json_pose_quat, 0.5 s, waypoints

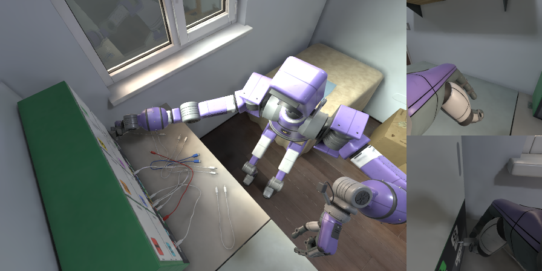R 562 -755 118, 48 -18 -86, -41 -91 -3, 1, tips 9 35 124, 16 56 126, 7 45 63, -10 43 57. L 540 202 302, 43 -44 -79, -85 -50 -19, 13, tips 15 -27 124, 15 -67 125, 6 -44 74, -10 -40 66. Base. Camera 717 36 1006, -40 -37 -84, -59 81 -7
{"right": {"position": [0.562, -0.755, 0.118], "rotation": [0.040, 0.942, -0.206, 0.263], "gripper": 0.001, "thumb": [0.009, 0.035, 0.124], "index": [0.016, 0.056, 0.126], "middle": [0.007, 0.045, 0.063], "ring": [-0.010, 0.043, 0.057]}, "left": {"position": [0.540, 0.202, 0.302], "rotation": [0.077, 0.807, -0.495, 0.314], "gripper": 0.013, "thumb": [0.015, -0.027, 0.124], "index": [0.015, -0.067, 0.125], "middle": [0.006, -0.044, 0.074], "ring": [-0.010, -0.040, 0.066]}, "base": [0.000, 0.000, 0.000]}

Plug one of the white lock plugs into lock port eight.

{"right": {"position": [0.566, -0.752, 0.120], "rotation": [0.040, 0.934, -0.177, 0.309], "gripper": 0.000, "thumb": [0.012, 0.045, 0.121], "index": [0.018, 0.046, 0.122], "ring": [-0.010, 0.043, 0.056]}, "left": {"position": [0.539, 0.201, 0.302], "rotation": [0.080, 0.806, -0.494, 0.316], "thumb": [0.016, -0.026, 0.124], "index": [0.016, -0.067, 0.125], "middle": [0.006, -0.044, 0.073]}}
